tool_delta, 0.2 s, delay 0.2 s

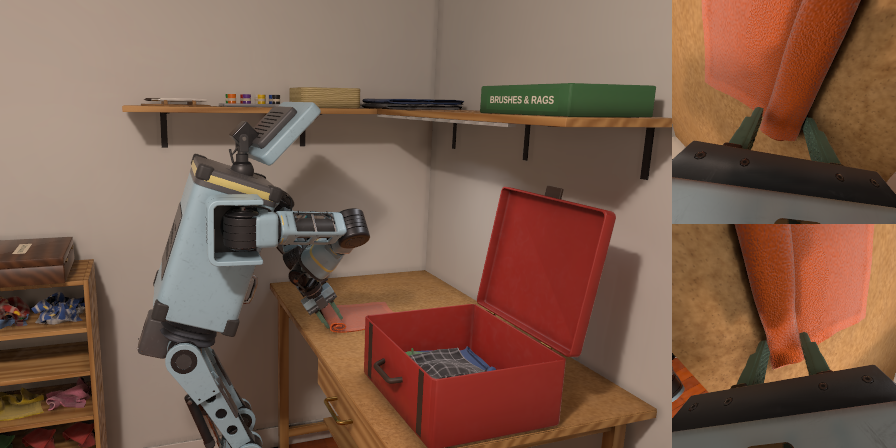R 2 737 1886, 52 85 14, 82 -53 22, 43. L -31 734 2062, 52 84 14, -81 54 -23, 57. Base. Camera 767, 0 21 98, 100 -2 0

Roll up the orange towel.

R500500500500500500500 L500501503501500500493
